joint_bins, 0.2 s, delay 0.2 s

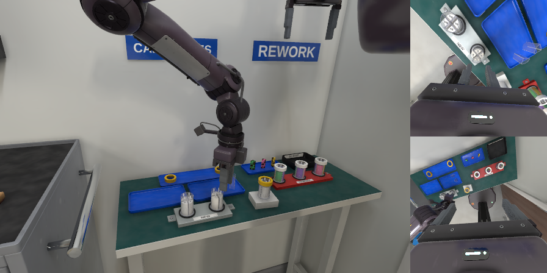R joints 153 -5 -137 100 -25 54 -160, 443 30 496, 0 0 -100, 0 -100 0, 110. L joints 55 60 -99 108 -56 -30 11, 330 260 99, 2 3 -100, 87 -50 0, 32. Torso joints 925. Base. Camera -216 367 439, 94 -8 -34, -8 -100 2

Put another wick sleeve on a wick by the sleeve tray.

128 128 129 129 128 128 129 255 128 106 143 100 116 137 174 67 128 128 128 128
